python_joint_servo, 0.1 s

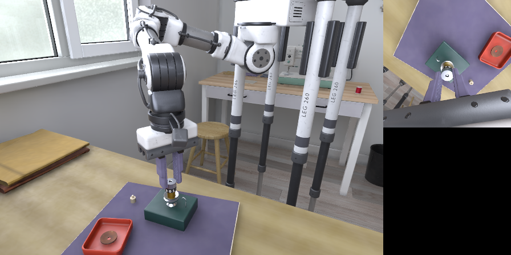R joints 33 107 -101 103 106 -76 165, 719 150 102, -1 0 -100, 99 -16 -1, 22. Torso joints 584. Camera 973 508 399, -61 -70 -38, -75 66 0
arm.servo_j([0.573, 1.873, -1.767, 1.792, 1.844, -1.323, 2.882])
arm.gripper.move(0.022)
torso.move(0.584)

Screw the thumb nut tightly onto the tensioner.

arm.servo_j([0.572, 1.873, -1.776, 1.794, 1.841, -1.312, 2.954])
arm.gripper.move(0.000)
